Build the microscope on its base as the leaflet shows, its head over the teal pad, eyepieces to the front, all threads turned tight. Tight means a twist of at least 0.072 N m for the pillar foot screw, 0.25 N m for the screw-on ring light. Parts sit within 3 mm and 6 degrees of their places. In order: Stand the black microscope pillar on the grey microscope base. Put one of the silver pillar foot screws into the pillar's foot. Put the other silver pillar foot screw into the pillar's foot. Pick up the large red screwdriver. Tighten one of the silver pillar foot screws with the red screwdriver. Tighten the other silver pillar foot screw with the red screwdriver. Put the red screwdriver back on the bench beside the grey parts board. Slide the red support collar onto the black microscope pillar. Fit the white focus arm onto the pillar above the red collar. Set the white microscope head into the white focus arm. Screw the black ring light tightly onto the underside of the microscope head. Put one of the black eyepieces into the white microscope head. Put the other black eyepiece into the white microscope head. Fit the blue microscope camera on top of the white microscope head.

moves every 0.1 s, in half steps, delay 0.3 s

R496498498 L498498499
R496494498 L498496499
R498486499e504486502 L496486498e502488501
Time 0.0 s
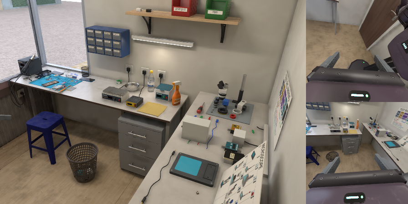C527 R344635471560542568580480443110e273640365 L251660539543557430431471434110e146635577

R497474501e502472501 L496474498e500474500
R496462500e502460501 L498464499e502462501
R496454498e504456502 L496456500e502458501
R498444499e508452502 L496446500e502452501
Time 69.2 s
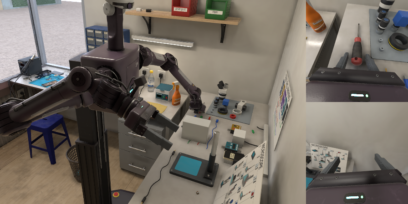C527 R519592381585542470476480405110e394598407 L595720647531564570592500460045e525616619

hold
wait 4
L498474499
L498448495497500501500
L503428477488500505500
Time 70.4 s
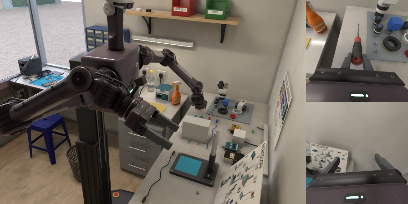C527 R519592381585542470476480405110e394598407 L596708643529569566591500459032e523610623

L524436394470500514500
L521436394470500514500
L520438394471500513500
L519442391471500513500e552470459
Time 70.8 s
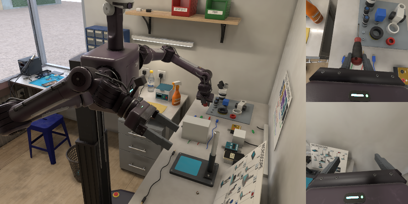C527 R519592381585542470476480405110e394597407 L600693622523585548591499458032e524604624

L517444390470500514500e556442454
L514440391470498514500e549434455
Re504500496 L509442388469498513500e542440452
L506444385468498515500e535448453
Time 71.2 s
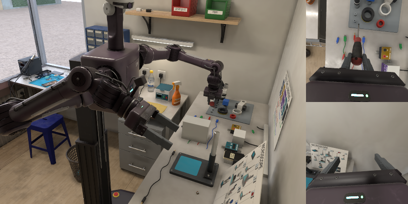C527 R519592381585542470476480405110e394598407 L605678596512596525591500458032e536597615

Re501496498 L503446383466496514500e531450451
L495448381463496515500e524454456
L486452379462496514500e516454463
L473462379459496515500e508464475
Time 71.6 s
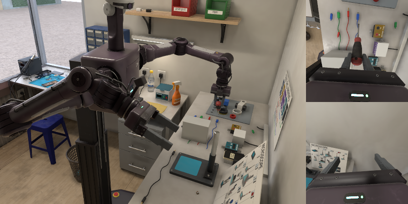C527 R519593381585542470476481405110e394598407 L607666570500600501592500460032e543584604

L460470379458496517500e502488492
L444482385456496516500e495518515
L428496393454498517500
L414512408456500516500
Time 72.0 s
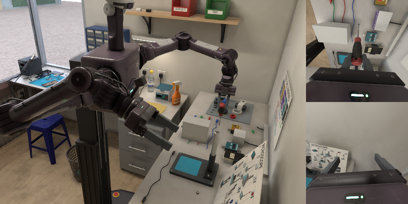C527 R519593381585542470476481405110e394598407 L603658547490596475593500463032e545577600

L404526423459500515500
L399536438462500514500
L397544451464502513500
L398548463468504511500
